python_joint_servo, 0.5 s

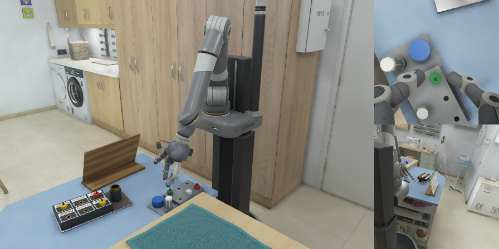R joints -45 27 -21 130 -40 16 173, 516 133 100, 34 -16 -93, -43 -90 -1, 35, tips 0 -30 176, 30 124 157, 0 28 178, -30 124 157. Torso joints 780. Base. Camera 1181 979 737, -64 -69 -34, -73 68 -1
arm.servo_j([-0.785, 0.475, -0.364, 2.264, -0.694, 0.271, 3.026])
arm.gripper.move(0.035)
arm.move_thumb(0.000, -0.030, 0.176)
arm.move_index(0.030, 0.124, 0.157)
arm.move_middle(0.000, 0.028, 0.178)
arm.move_ring(-0.030, 0.124, 0.157)
torso.move(0.780)
base.move(0.000, 0.000, 0.000)

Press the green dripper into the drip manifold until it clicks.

arm.servo_j([-0.978, 0.518, -0.532, 2.295, -0.576, 0.198, 2.996])
arm.move_index(0.030, 0.125, 0.157)
